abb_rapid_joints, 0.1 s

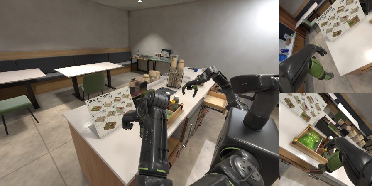R joints 117 76 -72 128 92 -98 51, 362 -292 504, 1 0 -100, 100 0 1, 59, tips 15 10 124, 24 84 126, 6 84 125, -10 40 66, -22 39 60. L joints 108 68 -70 117 85 -96 48, 423 289 502, 0 1 -100, -100 0 0, 71, tips 15 -4 125, 24 -90 126, 7 -90 125, -10 -41 66, -22 -39 59. Torso joints 441. Base. Camera 154 604 888, 56 -71 -43, -78 -63 4
T_ROB_R: MoveAbsJ [116.7,75.6,-72.0,127.6,92.5,-97.7,51.4], vmax, fine, tool0;
T_ROB_R: g_MoveTo 58.8;
T_ROB_R: Set_thumb [15.2,10.0,124.4];
T_ROB_R: Set_index [23.6,84.0,125.8];
T_ROB_R: Set_middle [6.1,83.6,125.1];
T_ROB_R: Set_ring [-9.9,40.0,66.0];
T_ROB_R: Set_little [-21.5,38.9,59.6];
T_ROB_L: MoveAbsJ [108.5,67.9,-69.7,117.3,85.2,-96.2,47.5], vmax, fine, tool0;
T_ROB_L: g_MoveTo 70.9;
T_ROB_L: Set_thumb [15.4,-4.0,124.6];
T_ROB_L: Set_index [23.6,-89.9,125.5];
T_ROB_L: Set_middle [6.5,-89.9,125.4];
T_ROB_L: Set_ring [-10.0,-40.6,65.8];
T_ROB_L: Set_little [-21.7,-39.1,59.5];
Set_torso [440.9];
Set_base [0.0,0.0,0.0];

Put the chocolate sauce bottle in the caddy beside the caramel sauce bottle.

T_ROB_R: MoveAbsJ [117.0,75.4,-71.7,127.8,93.2,-98.1,51.9], vmax, fine, tool0;
T_ROB_R: g_MoveTo 58.5;
T_ROB_R: Set_thumb [15.1,9.9,124.4];
T_ROB_R: Set_index [23.6,84.6,125.8];
T_ROB_R: Set_middle [6.1,83.5,125.1];
T_ROB_R: Set_ring [-10.0,40.0,65.8];
T_ROB_R: Set_little [-21.1,39.4,59.3];
T_ROB_L: g_MoveTo 70.8;
T_ROB_L: Set_thumb [15.4,-4.1,124.6];
T_ROB_L: Set_index [23.3,-90.6,125.3];
T_ROB_L: Set_middle [6.5,-89.8,125.4];
T_ROB_L: Set_ring [-10.0,-40.6,65.4];
T_ROB_L: Set_little [-21.4,-39.1,59.5];
Set_base [0.0,-0.2,0.0];
